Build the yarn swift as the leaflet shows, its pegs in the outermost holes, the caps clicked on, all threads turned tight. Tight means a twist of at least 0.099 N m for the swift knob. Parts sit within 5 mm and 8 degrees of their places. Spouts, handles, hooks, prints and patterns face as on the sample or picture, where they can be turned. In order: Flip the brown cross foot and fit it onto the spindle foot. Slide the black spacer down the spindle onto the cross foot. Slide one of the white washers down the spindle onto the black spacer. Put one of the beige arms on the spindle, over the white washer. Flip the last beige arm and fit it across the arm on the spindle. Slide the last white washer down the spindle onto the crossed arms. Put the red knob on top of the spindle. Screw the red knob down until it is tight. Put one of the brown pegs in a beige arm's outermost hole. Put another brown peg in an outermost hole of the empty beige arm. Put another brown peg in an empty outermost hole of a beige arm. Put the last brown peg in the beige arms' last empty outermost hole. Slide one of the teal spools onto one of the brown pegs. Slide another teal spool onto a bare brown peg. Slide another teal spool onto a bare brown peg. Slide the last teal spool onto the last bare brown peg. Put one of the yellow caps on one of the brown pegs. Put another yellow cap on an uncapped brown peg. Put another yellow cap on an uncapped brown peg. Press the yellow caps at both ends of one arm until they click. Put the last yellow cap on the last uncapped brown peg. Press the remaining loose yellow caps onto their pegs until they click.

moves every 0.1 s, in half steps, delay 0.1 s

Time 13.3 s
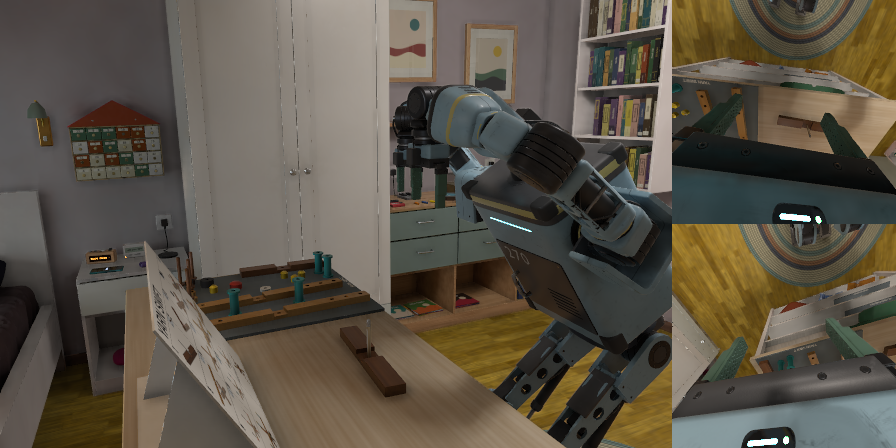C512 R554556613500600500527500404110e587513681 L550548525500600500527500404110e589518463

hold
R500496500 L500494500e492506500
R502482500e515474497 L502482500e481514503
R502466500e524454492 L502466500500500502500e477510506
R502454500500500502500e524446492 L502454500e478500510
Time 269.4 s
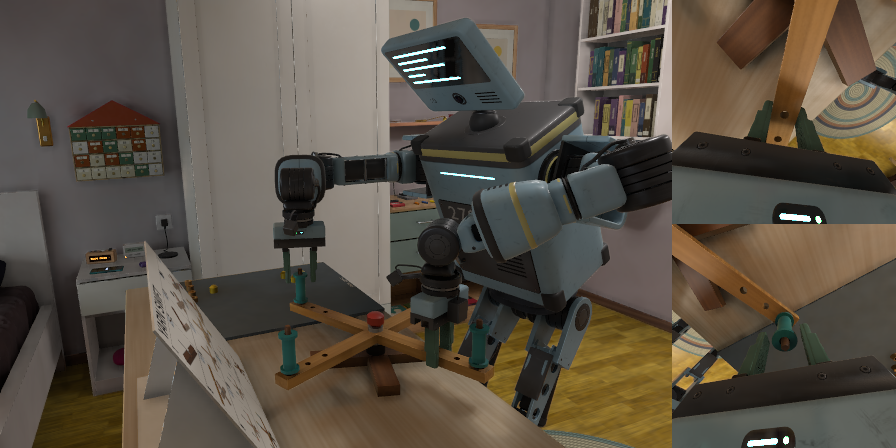C512 R479587515500600500400500490044e486536591 L542606451500600500570501572032e612522432

R498440514
R495426535
R492438560
R488472583
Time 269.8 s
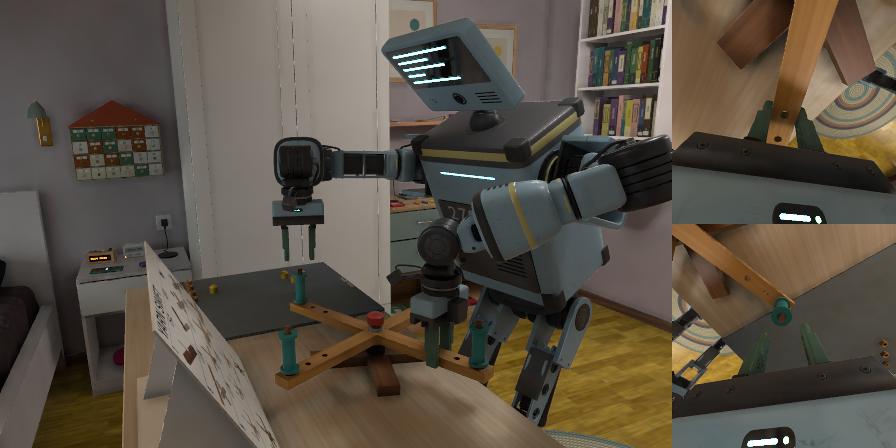C512 R478574520499600500400499490044e485531594 L542606451500600500570501572032e612522432

R487506595
R487528595e489512594
R487538593
R487540593501500498500
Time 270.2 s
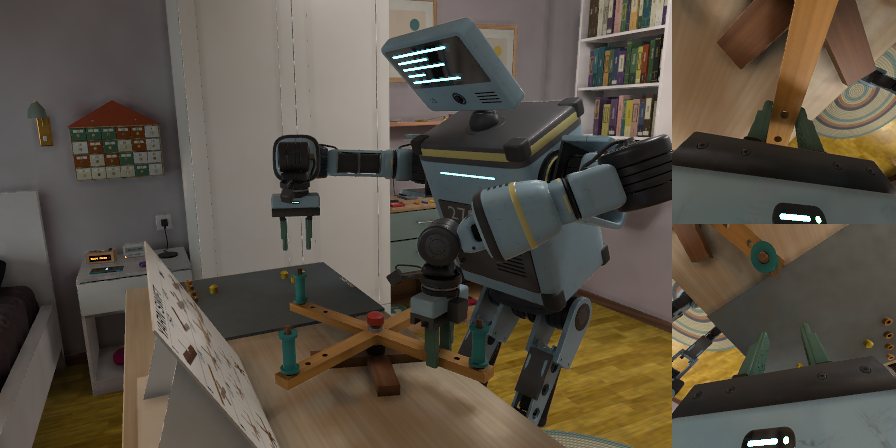C512 R475576540499600500400499490044e482531613 L542606451500600500570501572032e612522432

R489542594
R487540593
R488540592
R488542592501500498500
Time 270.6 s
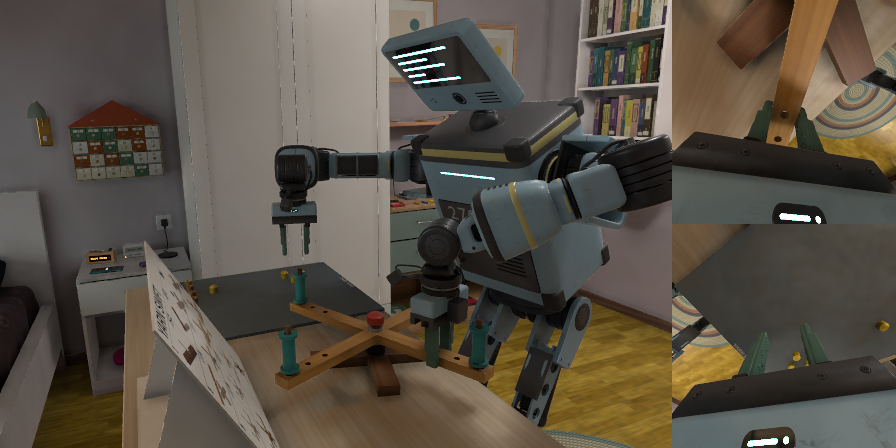C512 R472585560499600500400499491044e484536634 L542606451500600500570501572032e612522432

R487542593
R487542593
R488542592
R488544587
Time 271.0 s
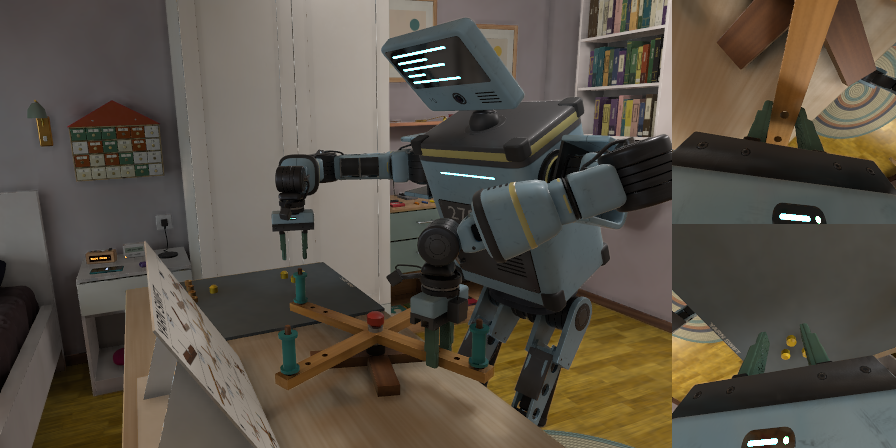C512 R469594580500600500400500490044e490539652 L542606451500600500570501572032e612522432

R491544571
R495542544
R498530519
R499514506
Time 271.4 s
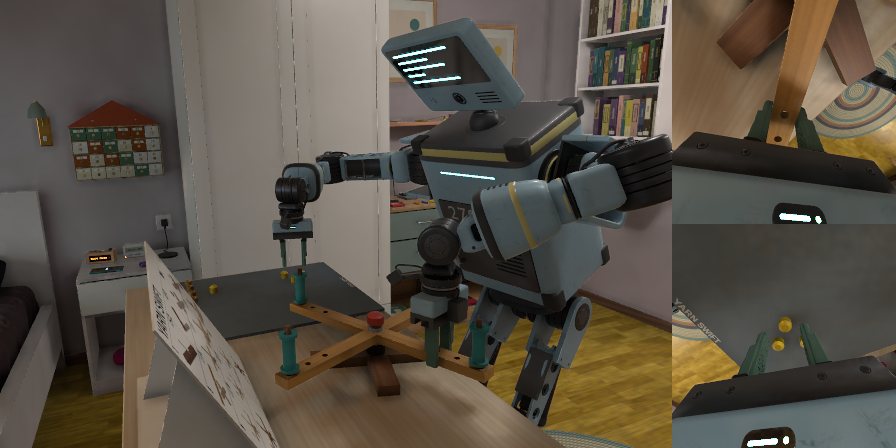C512 R468603593500600500400500490044e496541664 L542606452500600500570501572032e612522432

R499504502
hold
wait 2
R499514502501498498497
R498530504499498497497e497498496
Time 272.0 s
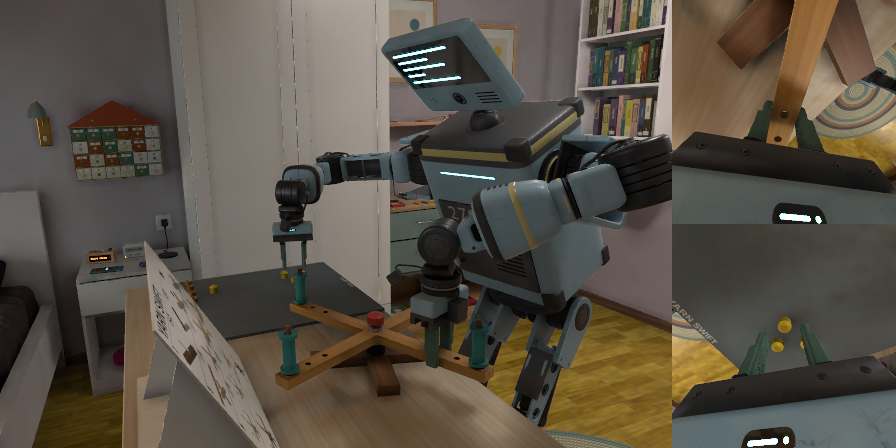C512 R468604593500600500400500491044e497542664 L542606451500600500570501572032e612522432

R499538502e499502497 Le498496499
R499532502
R500528500
R500522500
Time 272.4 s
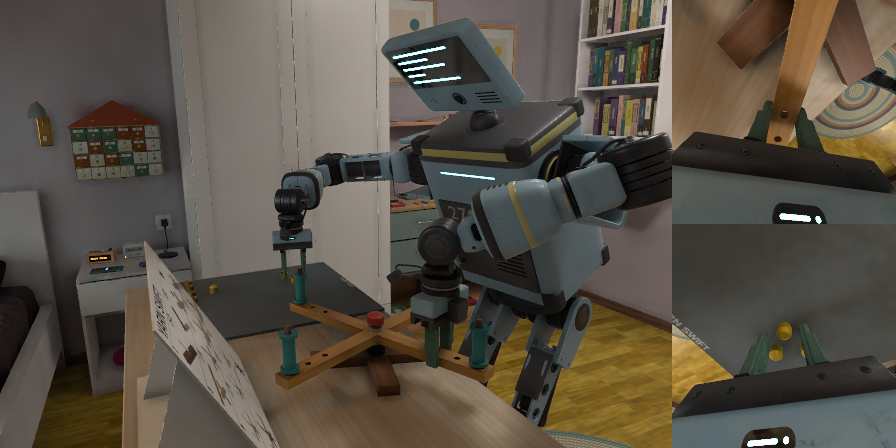C512 R467611594501600500401501490041e496543664 L542606451500600499570501572032e611521432

R500512500
hold
hold
hold
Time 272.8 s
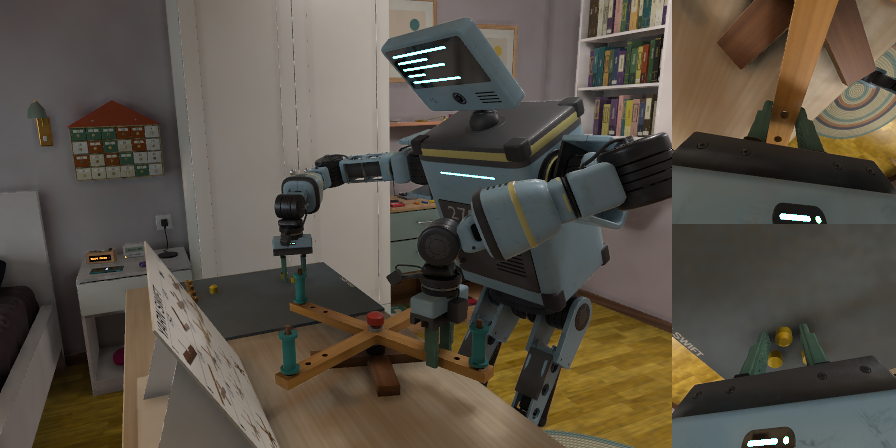C512 R467614594501600500401501490041e496544663 L542606451500600500570501572032e612521432

R500500500500500500472
hold
hold
hold
hold
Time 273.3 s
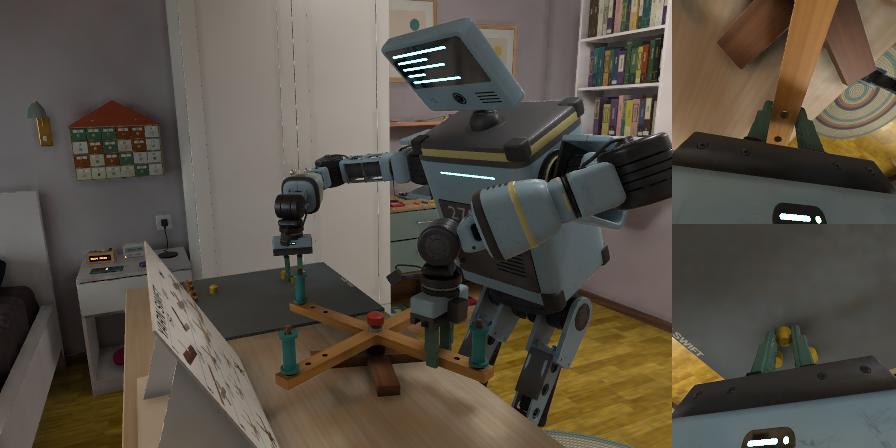C512 R467614594501600500401501490021e496544663 L542606451500600500570501572032e612521432

hold
R502492486
R506478463
R508464435
R510454416
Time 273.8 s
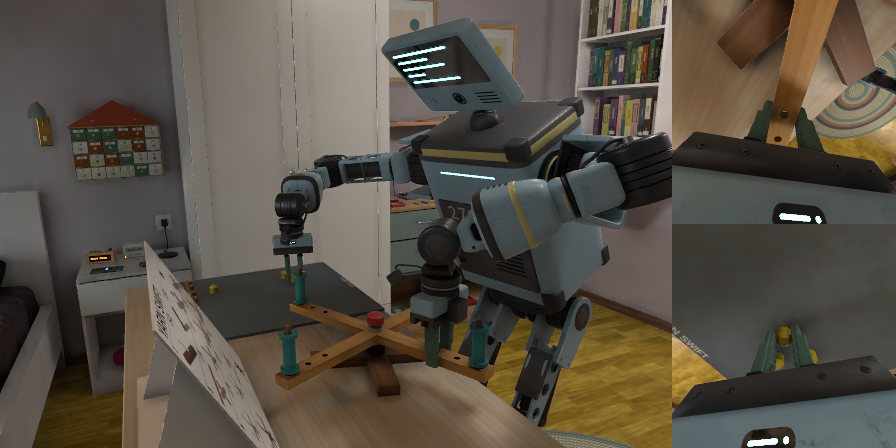C512 R468612590501600500401501490021e495544661 L542606452500600500570501572032e612521432

R513446405
R514444403e465484420
R512446402
R513444400499500502500
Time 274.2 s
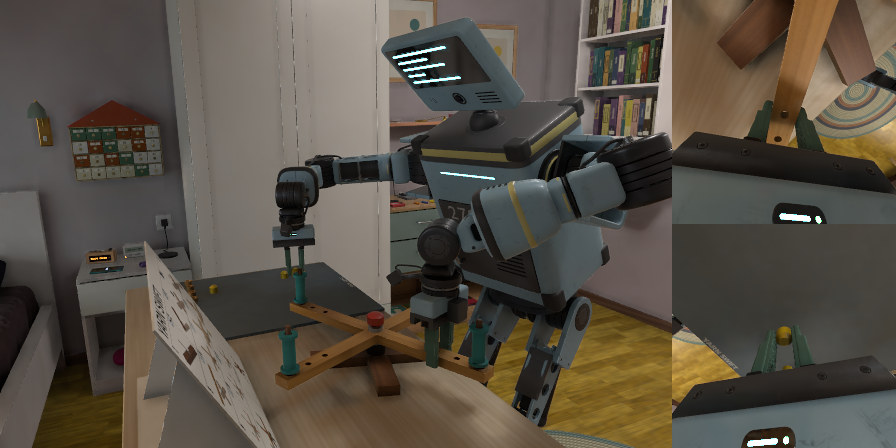C512 R471601571501600500401501490021e487542646 L542606451500600500570501572032e612521432

R514446403
R513444400
R513446400
R512446402
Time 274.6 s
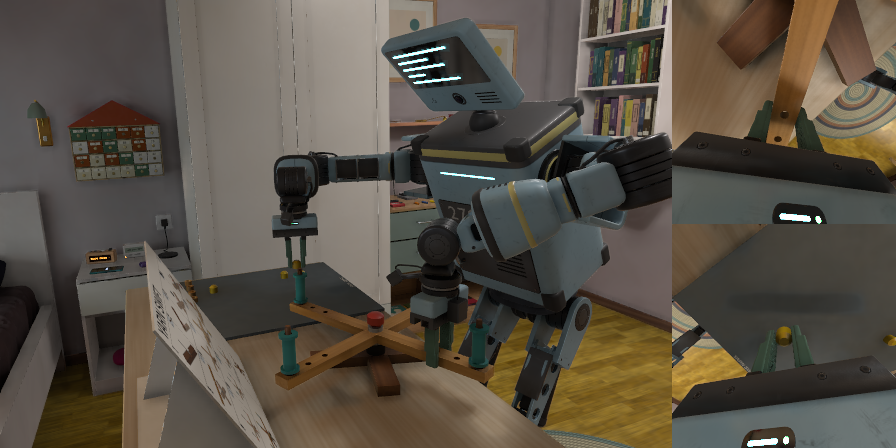C512 R474589549501600500401501490021e482538626 L542606452500600500570501572032e612521432

R514446403
R514448403499500502500e511464401
R512464417
R508490440
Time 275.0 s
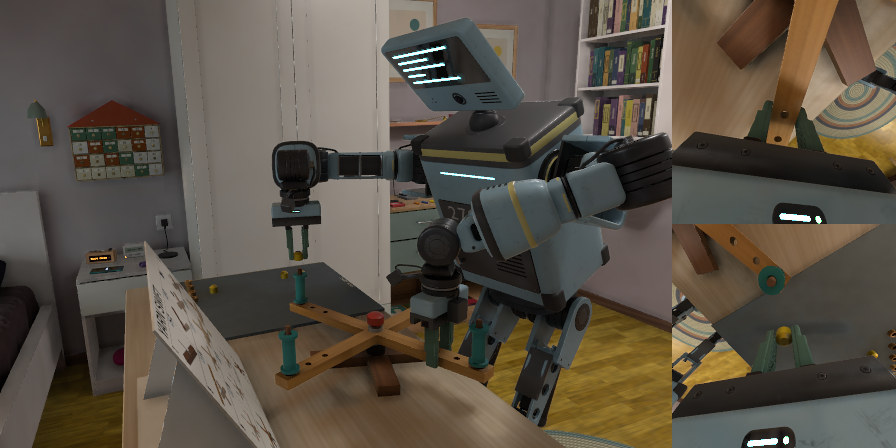C512 R477577528501600500401501490021e483532604 L542606452500600500570501572032e612521432

R505508465
R502508486
hold
R499500502
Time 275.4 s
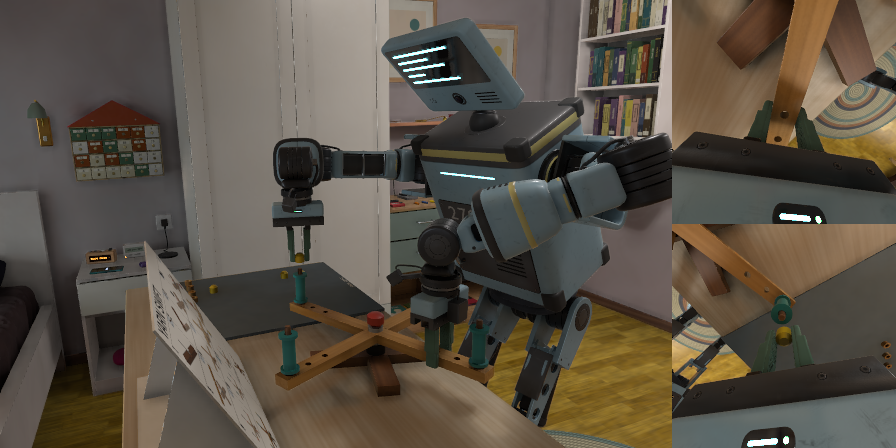C512 R478577519501600499401501489021e485531596 L542606451500600500570500572032e612521432

hold
hold
hold
R500502487
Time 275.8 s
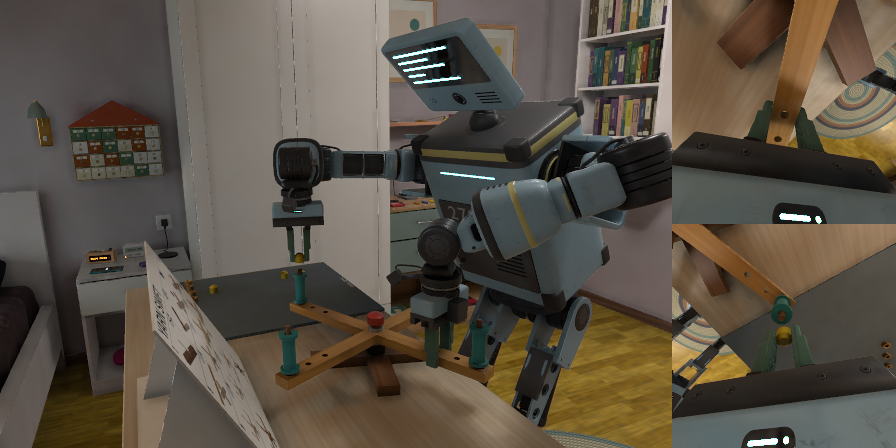C512 R478577519501600499401500489021e485531596 L542606451500600500570501572032e612521432

R499506473
R502506472502500501500
R500504480
R499504493
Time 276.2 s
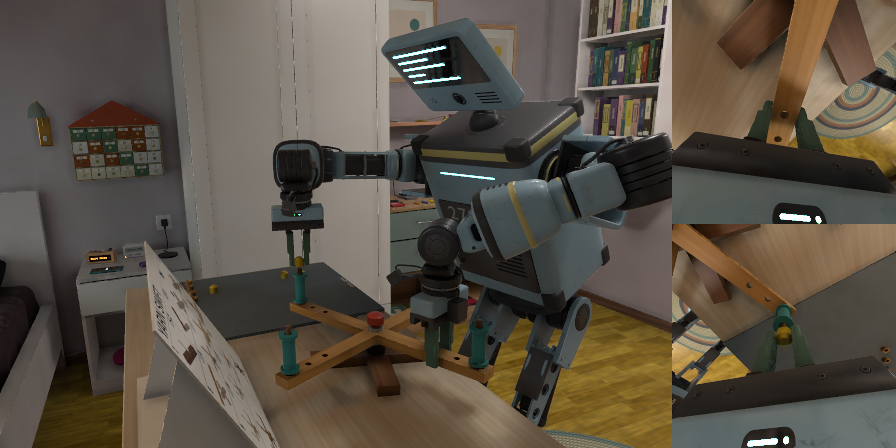C512 R478578515501600500401501490021e486531591 L542606451500600500570501572032e612521432

R500506500
R500508504
R500510504
R499514502
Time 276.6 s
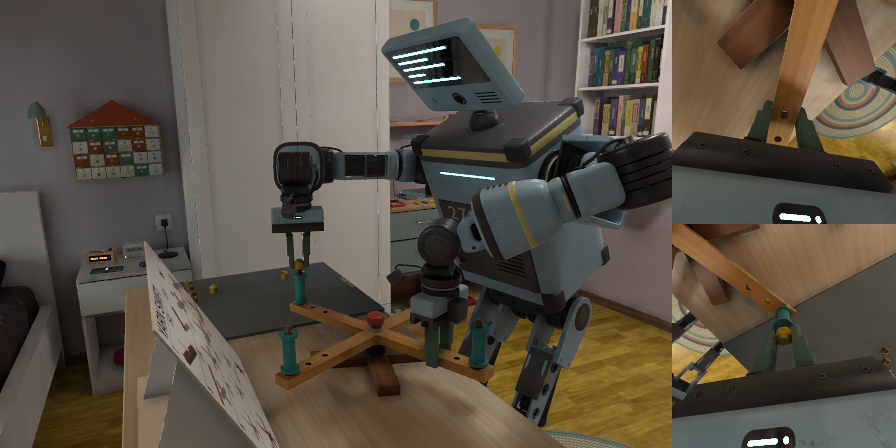C512 R478579515500600500401500490021e487532591 L542606451500600500570501572032e612521432

R501514498
R501510498
hold
hold
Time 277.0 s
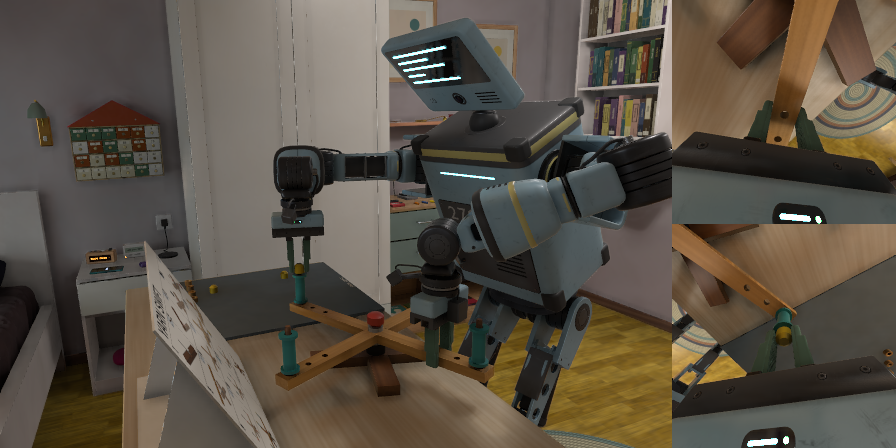C512 R478581514500600500401500490021e486533591 L542606451500600499570501572032e612521432

L500500500502500501500
R500500500500500500521 L499500502502500501520
hold
L500500500
hold
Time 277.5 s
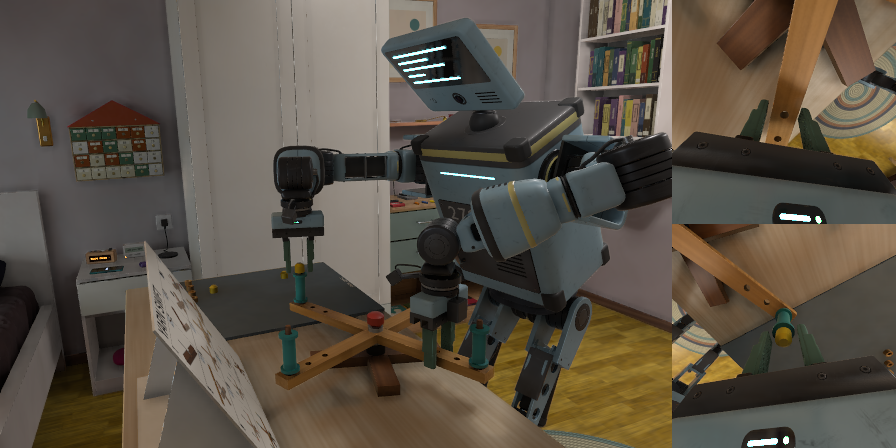C512 R478581514500600500401500490042e486533591 L542606452500600500570500572050e611521432

R501496503 L500496500
R499480513 L499474506
R498466528 L500450513500496500500
R496472560 L500442533500476500500
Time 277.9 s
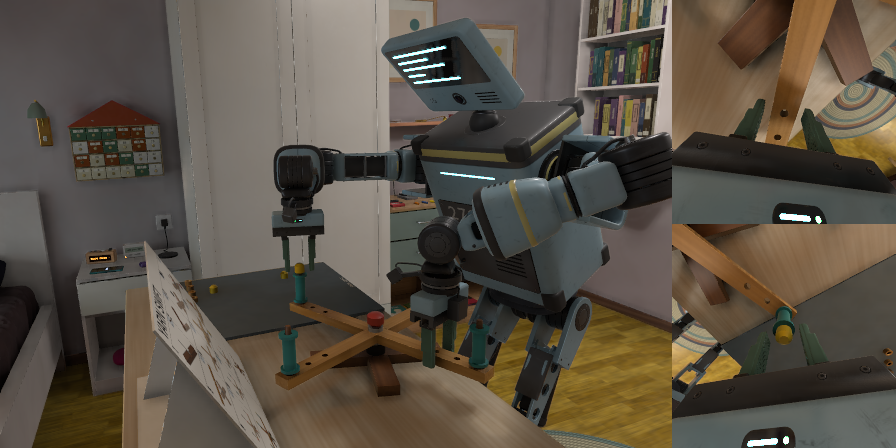C512 R478580516500600500401500489042e486532592 L542604452499600500570500572052e612521432

R494492588 L502446552501454498500
R492510602 L500458566501440498500e482462516
R492520602 L499472572501434498500
R493522600501502498500 L500486575499430497500
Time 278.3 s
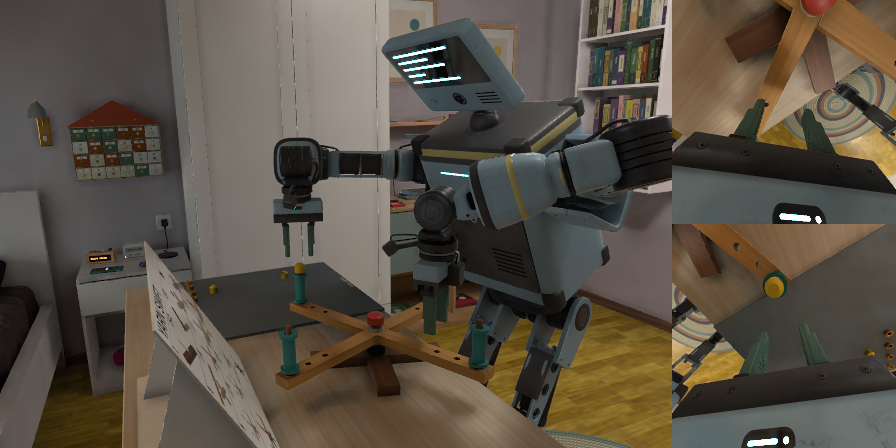C512 R477577532500600500401500490042e483532608 L542592462499600501546500589052e611514434

R494522599 L500492575501428498500
R494524599501500498500 L499496577500428500500
R493524600 L499498577500430500500e458472529
R493524600 L499498579500430500500
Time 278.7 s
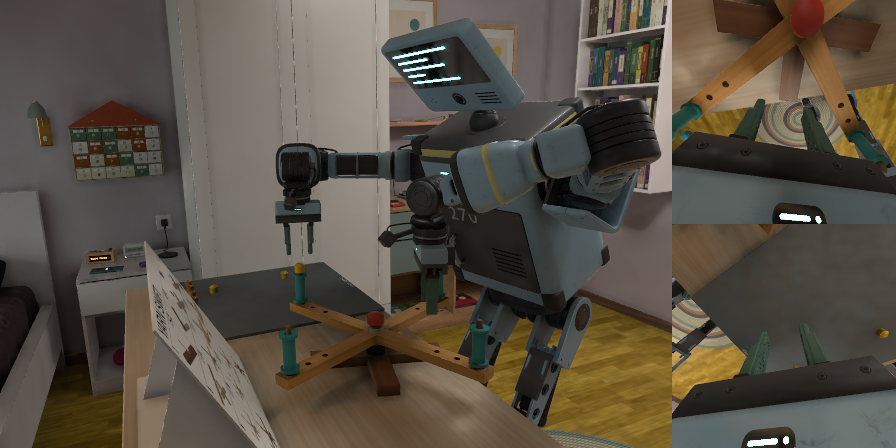C512 R475582553500600500400500490042e483535630 L542590478500600500496500600052e604509439

R493524600 L499500577501428498500
R494524599 L500504575501430498500
R496524599 L500508571500434500500
R495528597 L501516551500454500500
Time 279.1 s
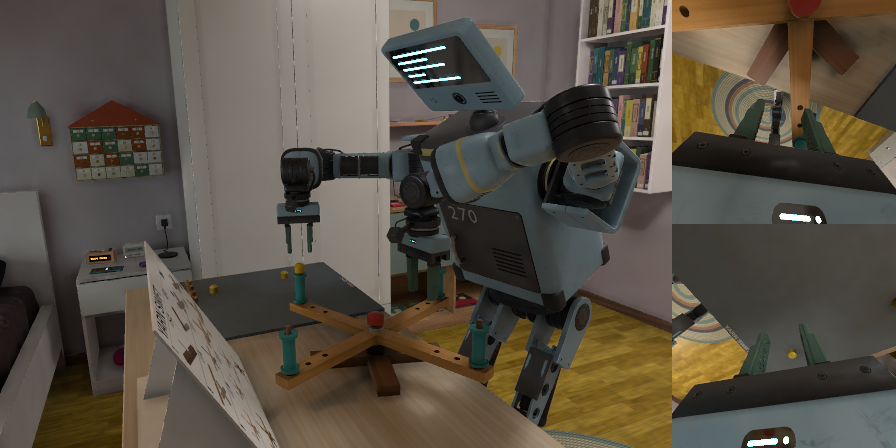C512 R474587575500600500400500490042e489538651 L542590495500600501446500584052e593503446

R494532594 L501524531500476500500
R494544588501500498500 L500520513502490501500
R497554573 L498506504
R497552549
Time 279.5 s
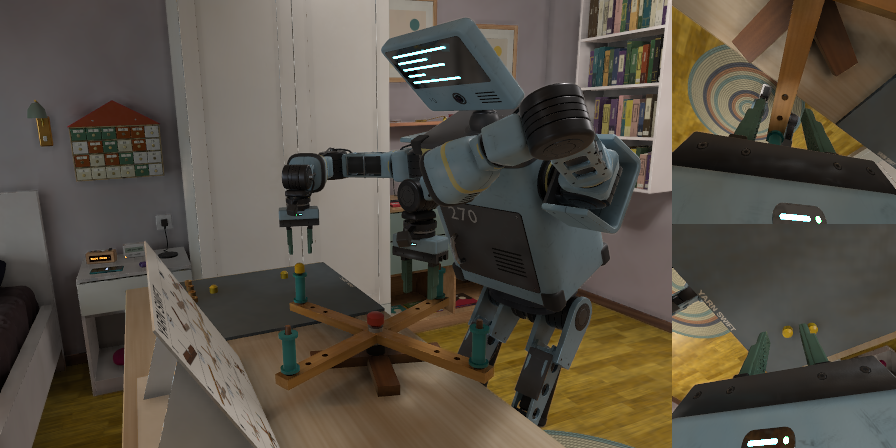C512 R472595596500600500400500490042e499539668 L542594503500600501429499570052e587503451

R498542523
R499526506
hold
R500500500
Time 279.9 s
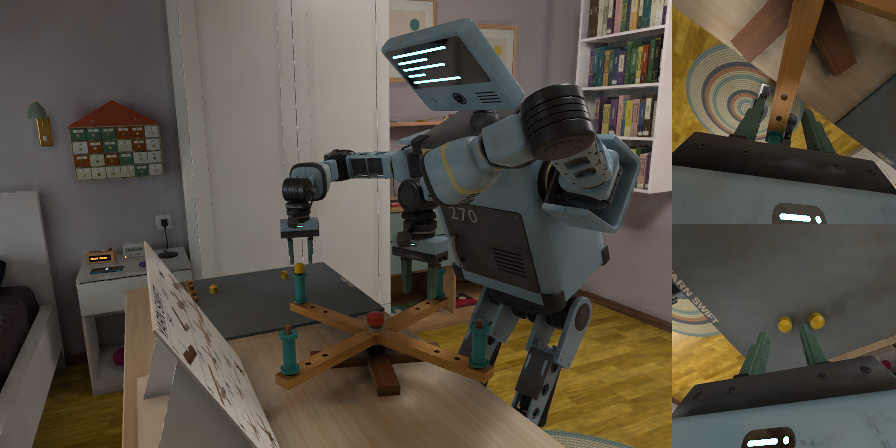C512 R472604603500600500400500490042e503540673 L542594503499600501429499570052e587503451

hold
hold
hold
R499524502 L501516498498500499500
R498546504 L501534498e482512509
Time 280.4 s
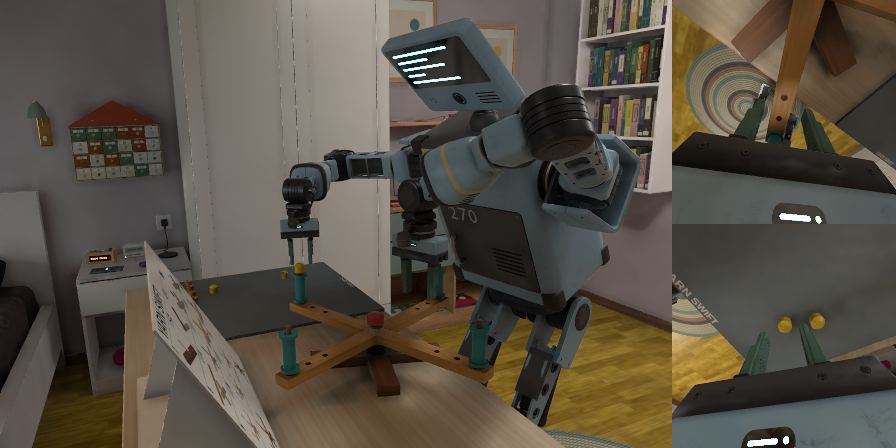C512 R472604603500600500400500490042e503540673 L542594503499600501429499570052e587503451

R498548504 L500544500499498497500e478518510
R497534501 L498544499e482518505
R500520500e498498499 L501538498e485520504
L501528498
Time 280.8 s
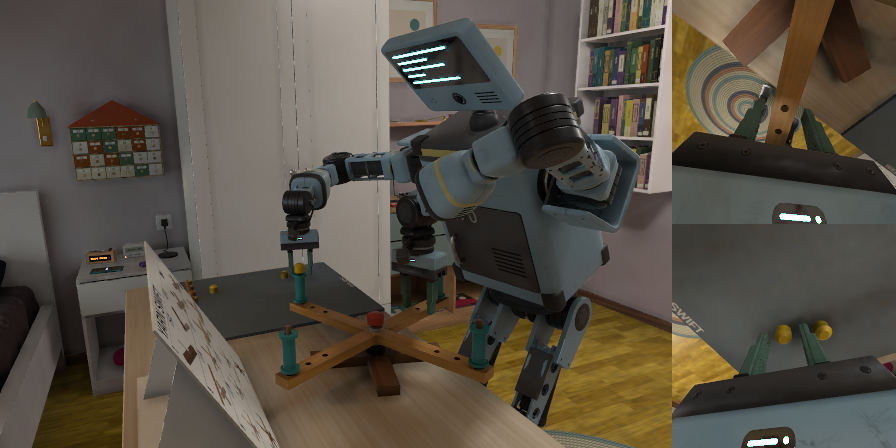C512 R472614603500600500400500490042e503542672 L542604503501600500428501569052e584507452

L500512500
hold
hold
hold
R500500500500500500471 L500500500500500500471
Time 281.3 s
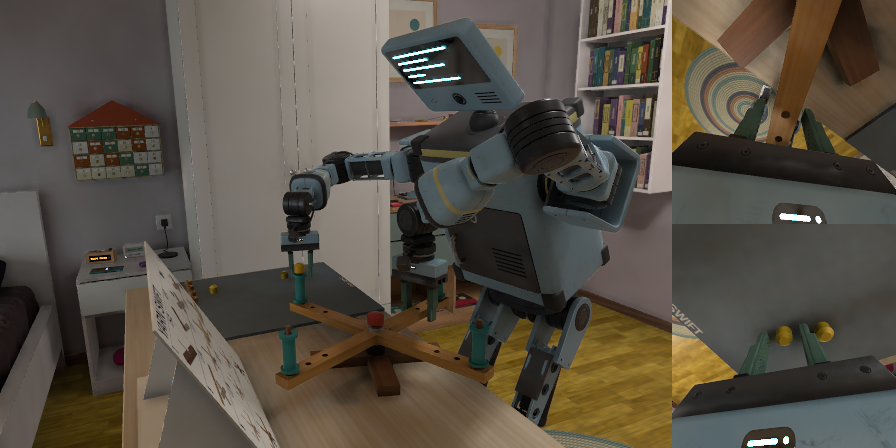C512 R472614603500600500400500490042e502542672 L542606503501600500428500569052e582509452

hold
hold
hold
hold
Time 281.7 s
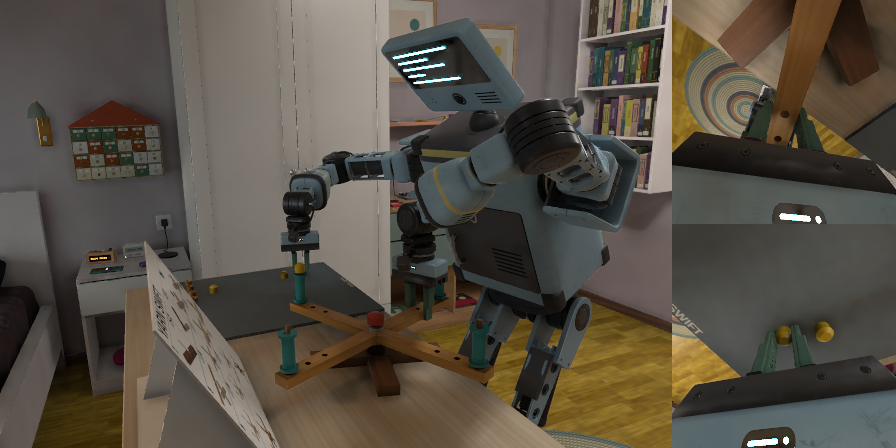C512 R472614603500600500400500490021e502542672 L542606503501600500428500569032e582509452

hold
R501496489500500500490 L502500496500504500500
R502486472 L510500489500512500500
R503476455 L516500479500522500500
R503472442 L523500469500532500500
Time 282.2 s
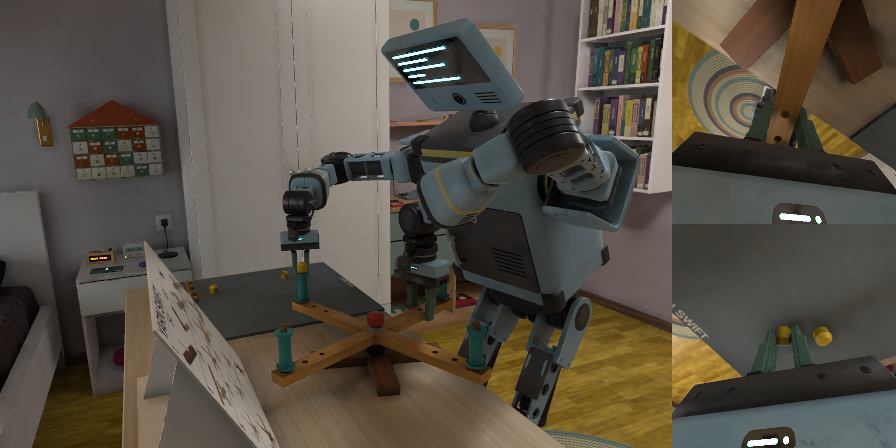C512 R472612599500600500400500490020e501542670 L544606501501600500433500574032e583509451

R504468435 L527500462500536500500
R503466431 L524500458500538500500
R504464429 L522500457500536500500
R503464427e468490441 L518500456500536500500e548522467
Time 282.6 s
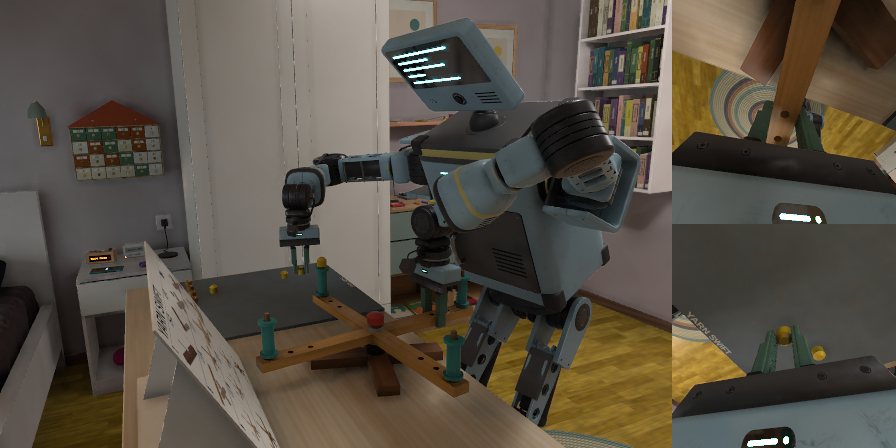C512 R473605585501600500400501490020e494542661 L549606493501600500455500589032e591509445

R503464427499500502500 L515500454498536499500e547524465
R504462425 L511500452500538500500
R505464427 L509500453499538502500e546522473
R505464427 L505500452500536500500e542526476
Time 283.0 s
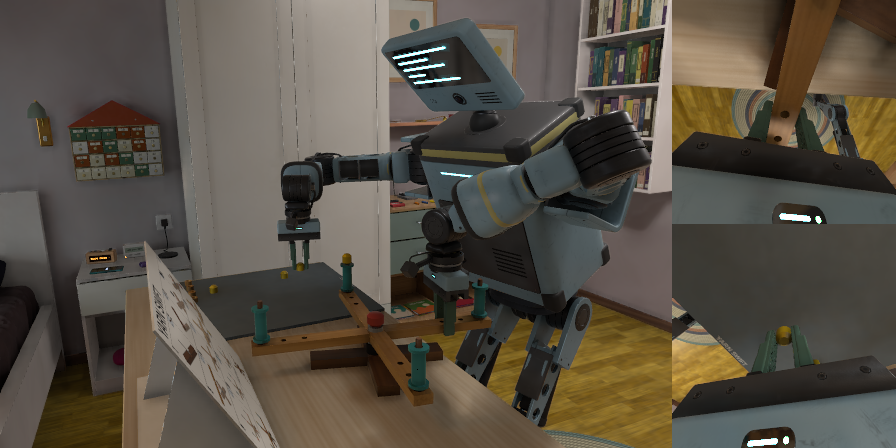C512 R474597569500600500400500490020e488541647 L552606483501600500482500598032e601514438

R505464427 L500500452499536502500
R503464427 L499500451499536502500
R503464427 L493500453500536500500
R505464427 L491498454500536500500
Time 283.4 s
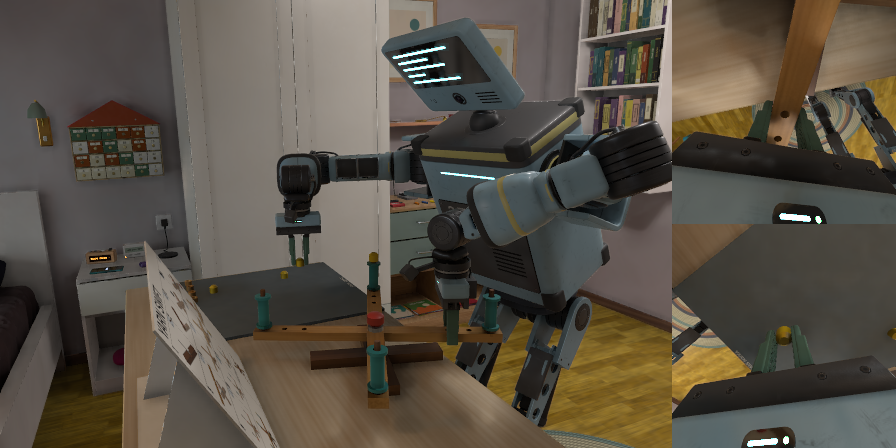C512 R475589554500600500401500490020e483538632 L552606473501600500511500599032e609517434

R505464427 L489498453499536502500
R504466429 L484500455499536502500
R505464427499500502500e502474426 L481500456499536502500e505500498
R505466427 L478500457499536502500
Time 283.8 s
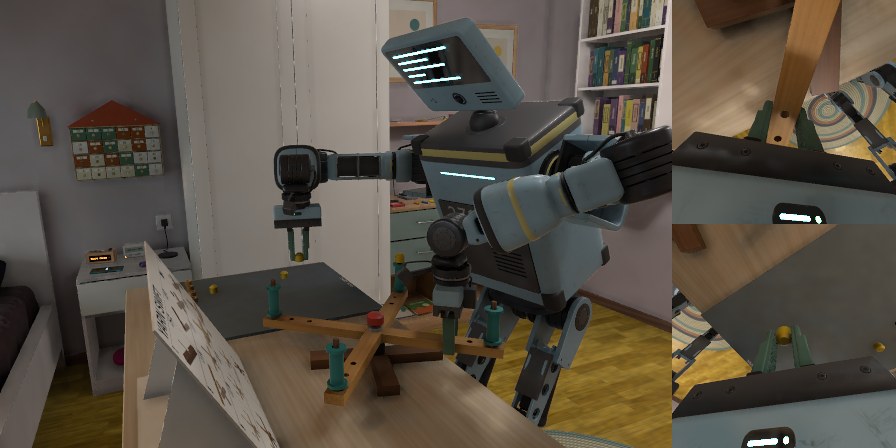C512 R476581538501600500401501490020e482535617 L550606463501600499538500592032e613519433

R503470431 L476498458499538502500
R503478437 L472498461502538501500
R504488449 L473498468502532501500
R503502461 L477498474499524502500
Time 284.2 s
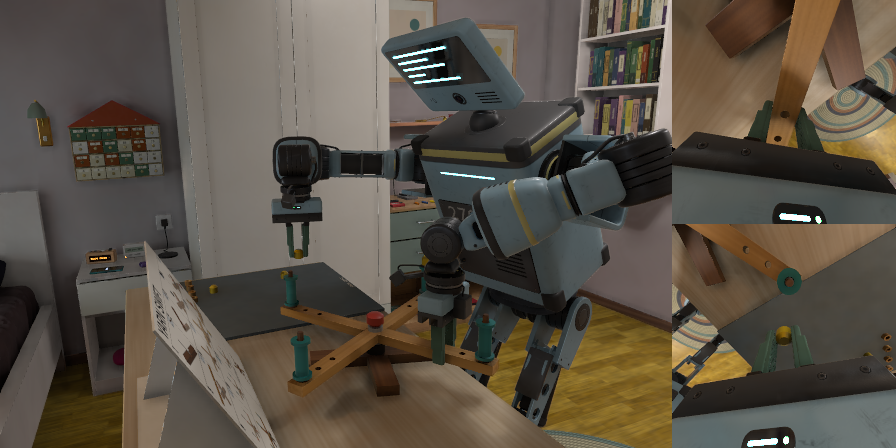C512 R477575524500600500400500490020e484531601 L544606454501600499563500578032e612520433

R501508478 L485498484499514502500
R500506491
hold
L500500500501498503500
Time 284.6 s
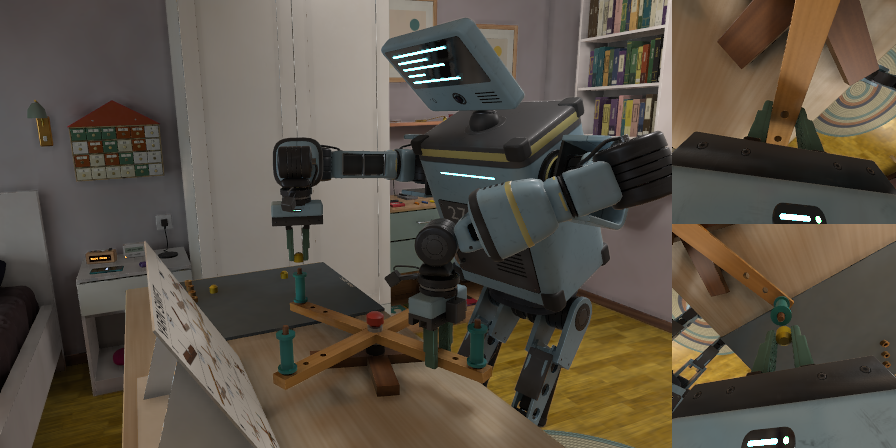C512 R478576519500600499401500490020e485531596 L542606451501600498570501571032e610521433

hold
hold
hold
R501506483
R504510469
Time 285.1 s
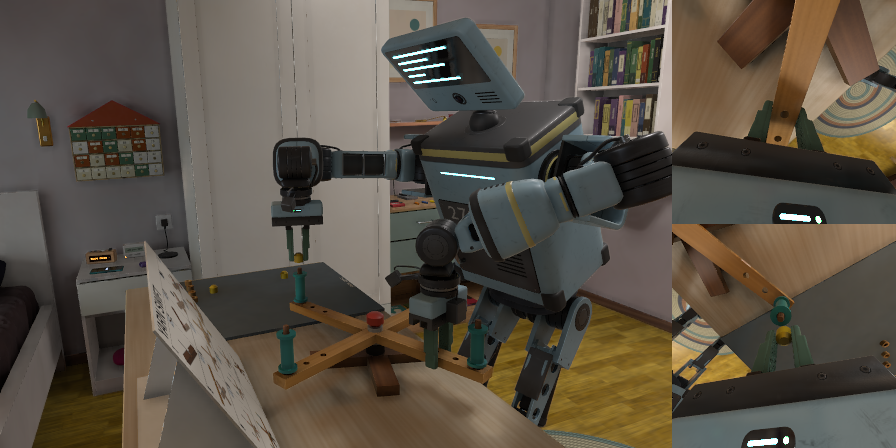C512 R478576519500600499401500490020e485531596 L542606451500600498570501571032e611521433

R506512474
R502508492
R499508502
R500510504
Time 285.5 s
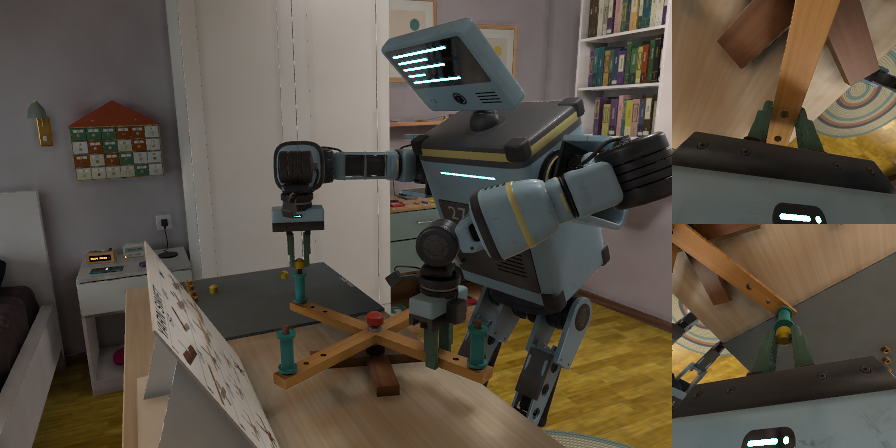C512 R478578515500600500401500490020e486532591 L542606451500600499570501571032e611521433

R501514503
R500514500
R501510498
R501504498
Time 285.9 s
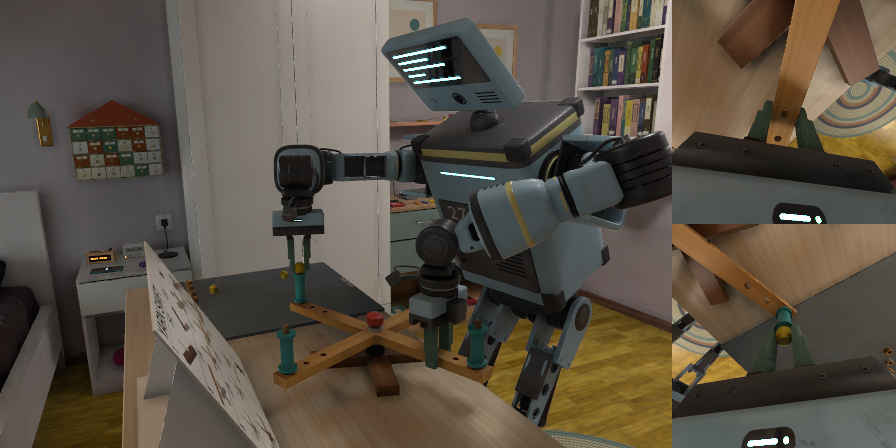C512 R478581515500600499400500490020e486533592 L542606451500600498570501571032e611521433

hold
R500502500
R500502500500500500521 L497500501502500501520
hold
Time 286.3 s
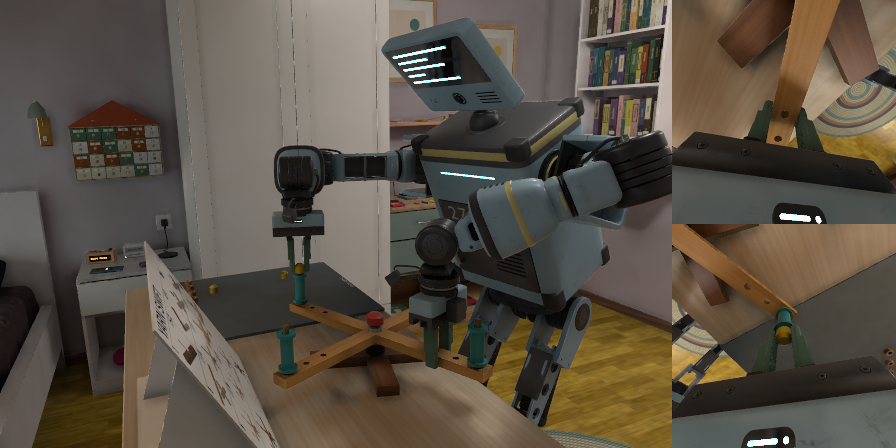C512 R478581515500600499400500490020e486533592 L542606451501600498570501571033e610521433

hold
hold
R499494502 L502496501
R497474505 L502476501
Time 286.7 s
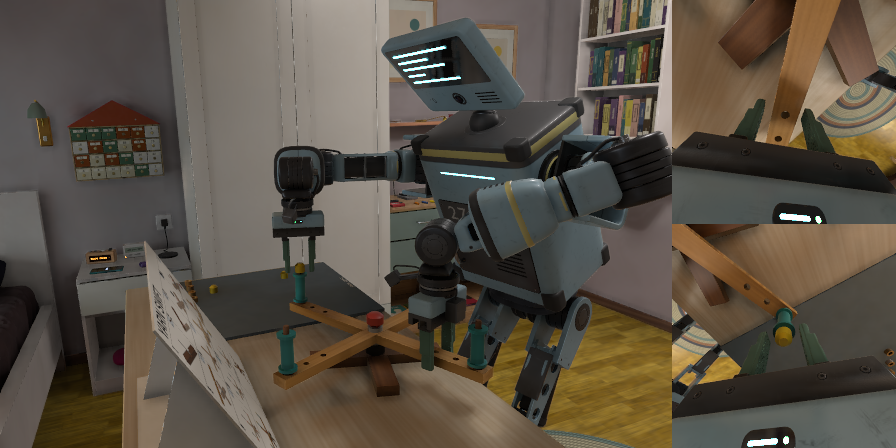C512 R478582515500600499400500490041e486534592 L542606451500600499570501571052e610521433

R497454516 L500450500
R491452547 L501422503
R483468580 L502408510500494500500e516454508
R478494595501502498500 L500414529500472500500e508450512
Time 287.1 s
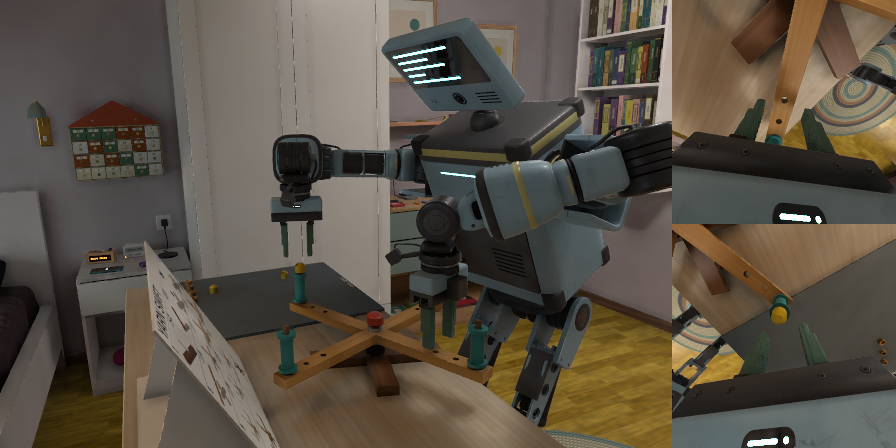C512 R477573522500600499401500490041e485530596 L542593451500600499569501572052e613517433

R478518600 L500430547501448498500e498456514
R478532600 L500456562503436499500e488462516
R479536598 L499480572503434499500e476472518
R481538597 L500502580501432498500e467478520
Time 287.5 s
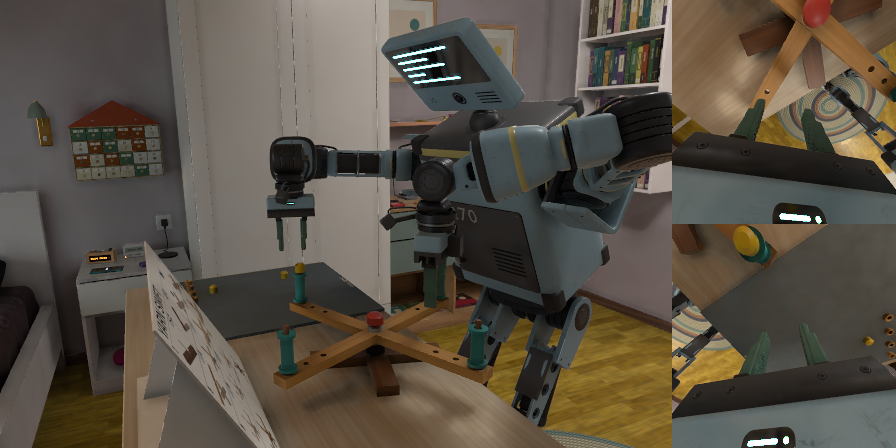C512 R472577544500600499400500491041e482532617 L542581462500600500537500593052e613507436

R479536596 L500514581500432500500e461480522
R479536598503498499500 L500520581500432500500e458480524
R479536596 L498522581502432501500e454484527
R481538597501500498500 L499524579502430501500e449484534
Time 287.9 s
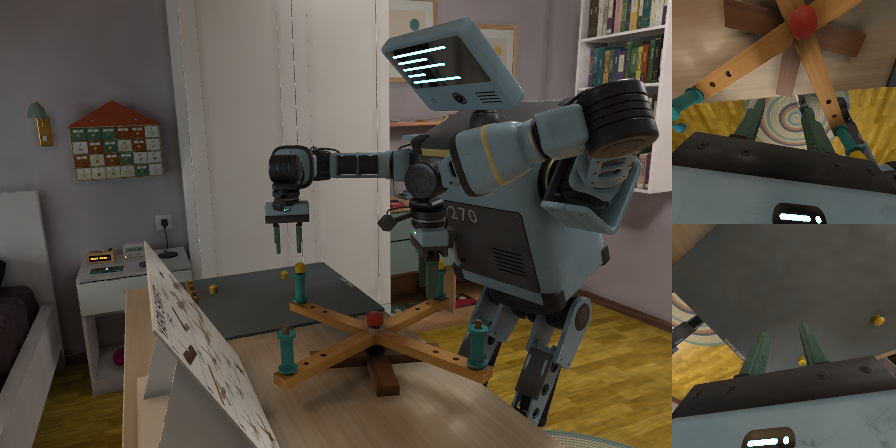C512 R467585565500600500401500490041e484536637 L542584480500600500488500599052e605502441

R479534598 L499524579500430500500
R479536598 L499528577500432500500
R479538596 L500534571502438501500
R481540593 L501534551502456501500
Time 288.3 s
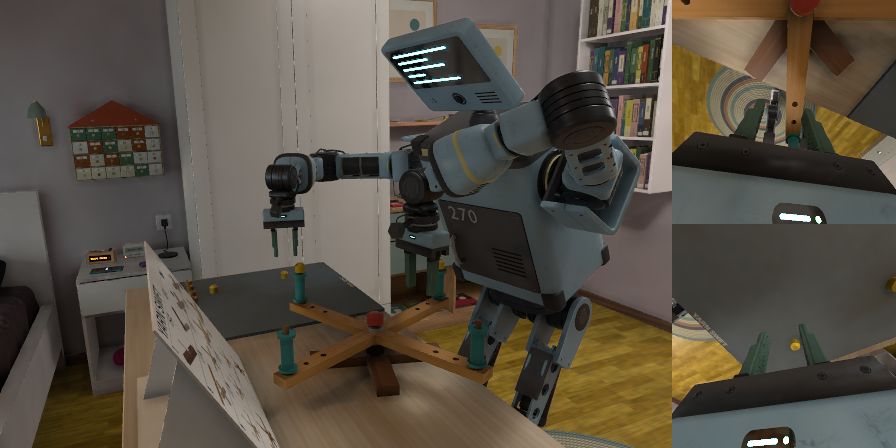C512 R463593586500600500400500490041e491539655 L542589497499600501442499581052e594499448

R483540585 L498532528500476500500
R487540560 L499520511
R493538534
R498524514
